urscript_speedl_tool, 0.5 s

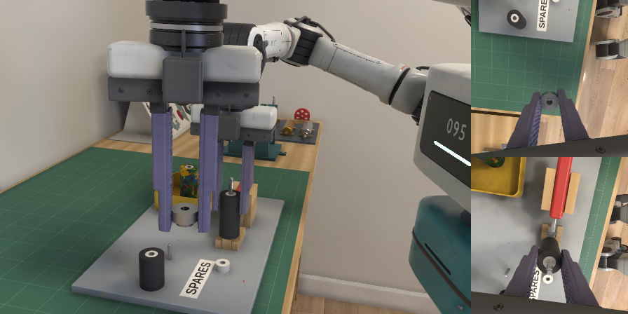R 4 304 672, 0 100 0, 98 0 -22, 35. L -42 195 396, 0 100 0, 100 0 3, 26. Camera 393, 1 31 95, 100 -4 0

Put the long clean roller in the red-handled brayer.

speedl(in_tool([0.001, 0.000, 0.002, 0.00, 0.00, 0.00]), a=5) # right
rq_move(134) # right
speedl(in_tool([0.000, 0.000, 0.000, 0.00, 0.00, 0.00]), a=5) # left
rq_move(223) # left
